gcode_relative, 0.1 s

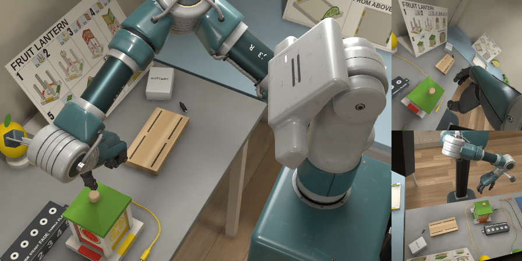R 456 -8 303, 0 -2 -100, 11 -99 2, 50, tips 15 14 125, 24 79 125, 6 80 126, -10 40 66, -22 39 59. Base. Camera 40 424 1092, 28 -58 -76, -90 -43 0

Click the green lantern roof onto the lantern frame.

M2
